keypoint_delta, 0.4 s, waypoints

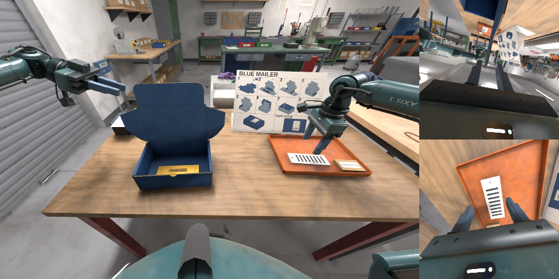R 373 341 382, 0 100 0, 8 0 100, 72. L -278 156 423, 94 35 3, -5 4 100, 31. Base. Head -4 40. Camera 445, 0 64 77, 100 0 0

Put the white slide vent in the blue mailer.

R536502508502500499502500499 L500500500 B500500500
